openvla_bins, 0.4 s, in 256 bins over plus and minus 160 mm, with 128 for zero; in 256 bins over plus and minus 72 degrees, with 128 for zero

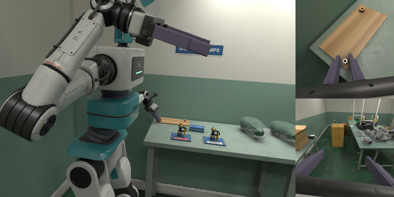R 130 -121 478, 92 38 -13, -26 31 -91, 128. L 83 164 1635, 44 74 52, 58 21 -79, 25. Base. Camera 1285, 5 -97 -22

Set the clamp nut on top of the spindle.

128 128 128 128 128 128 255 128 128 128 128 128 128 1 128 128 128
